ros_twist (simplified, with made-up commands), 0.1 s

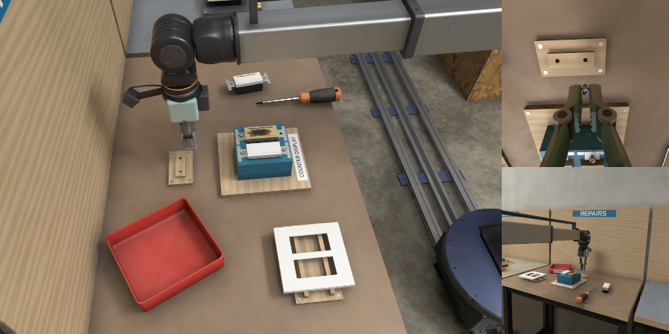R 1005 -27 67, 0 0 -100, 0 -100 0, 8. Base. Camera 944 572 700, -7 -63 -77, -99 11 0

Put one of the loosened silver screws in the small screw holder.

twist: {linear: {x: 0.005, y: 0.002, z: -0.013}, angular: {x: 0.00, y: 0.00, z: 0.00}}
gripper: {position: 0.000}
cmd_vel: {linear: {x: 0.000, y: 0.000}, angular: {z: 0.00}}
